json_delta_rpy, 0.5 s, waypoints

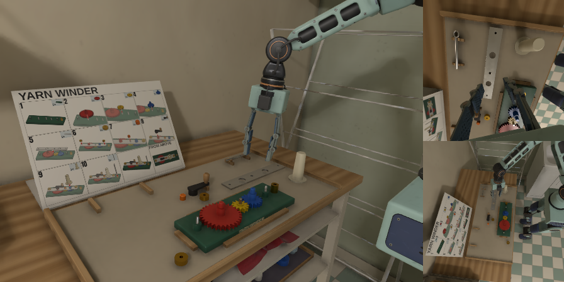R 499 -47 107, 4 10 -99, -92 -39 -7, 55. Base. Camera -2 589 416, 70 -63 -34, -66 -75 4

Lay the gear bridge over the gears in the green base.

{"arm": {"position": {"x": 17.5, "y": -20.2, "z": -32.3}, "rotation": {"roll": -5.7, "pitch": 2.3, "yaw": -23.5}}, "base": {"forward": -0.1, "left": 0.0, "turn_left": 0.0}}
